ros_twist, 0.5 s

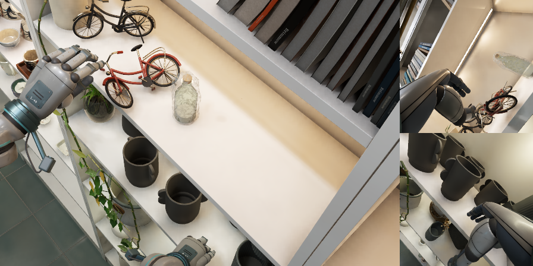R 409 -123 40, 0 0 -100, 100 0 0, 93, tips 15 -10 122, 21 103 119, 4 105 123, -13 105 119, -28 101 98. L 467 156 467, 92 8 -38, -38 27 -88, 30, tips 15 -25 122, 21 -70 123, 4 -70 123, -12 -70 120, -28 -72 108. Camera 95 -308 1098, 50 29 -82, 58 -81 7

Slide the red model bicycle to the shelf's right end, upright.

right_twist: {linear: {x: 0.000, y: 0.000, z: 0.000}, angular: {x: 0.00, y: 0.00, z: 0.00}}
right_gripper: {position: 0.093}
right_thumb: {thumb_x: 0.000, thumb_y: 0.000, thumb_z: 0.000}
right_index: {index_x: 0.000, index_y: 0.000, index_z: 0.000}
right_middle: {middle_x: 0.000, middle_y: 0.000, middle_z: 0.000}
right_ring: {ring_x: 0.000, ring_y: 0.000, ring_z: 0.000}
right_little: {little_x: 0.000, little_y: 0.000, little_z: 0.000}
left_twist: {linear: {x: 0.024, y: -0.005, z: -0.056}, angular: {x: 0.36, y: 0.11, z: -0.08}}
left_gripper: {position: 0.030}
left_thumb: {thumb_x: 0.000, thumb_y: 0.000, thumb_z: 0.000}
left_index: {index_x: 0.000, index_y: 0.000, index_z: 0.000}
left_middle: {middle_x: 0.000, middle_y: 0.000, middle_z: 0.000}
left_ring: {ring_x: 0.000, ring_y: 0.000, ring_z: 0.000}
left_little: {little_x: 0.000, little_y: 0.000, little_z: 0.000}
